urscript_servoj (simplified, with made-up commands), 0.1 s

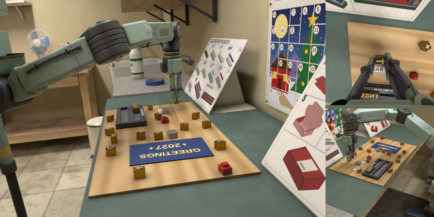R joints 27 110 -91 86 -70 90 53, 760 168 927, 0 0 -100, 11 -99 0, 25. Torso joints 618. Camera 584 -831 1177, 12 95 -28, 99 -14 -7
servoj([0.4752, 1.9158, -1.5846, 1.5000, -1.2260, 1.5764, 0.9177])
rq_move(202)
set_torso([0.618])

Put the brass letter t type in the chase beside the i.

servoj([0.5149, 1.9321, -1.5345, 1.5680, -1.2115, 1.6085, 0.7675])
rq_move(210)
